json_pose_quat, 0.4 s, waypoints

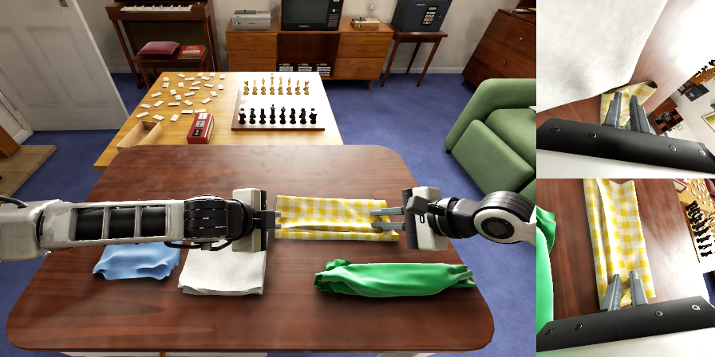R 432 -241 830, 48 50 -72, 83 0 56, 15. L 428 -14 830, 48 -50 -72, 83 1 56, 15. Base. Head 0 46. Camera 121 0 1276, 70 0 -72, 0 -100 0
{"right": {"position": [0.432, -0.241, 0.830], "rotation": [0.024, 0.600, 0.707, 0.374], "gripper": 0.015}, "left": {"position": [0.428, -0.014, 0.830], "rotation": [0.377, 0.704, 0.602, 0.022], "gripper": 0.015}, "base": [0.000, 0.000, 0.000], "head": [0.000, 0.797]}

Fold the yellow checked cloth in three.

{"right": {"position": [0.433, -0.241, 0.832], "rotation": [0.024, 0.600, 0.707, 0.373]}, "left": {"position": [0.429, -0.014, 0.832]}}
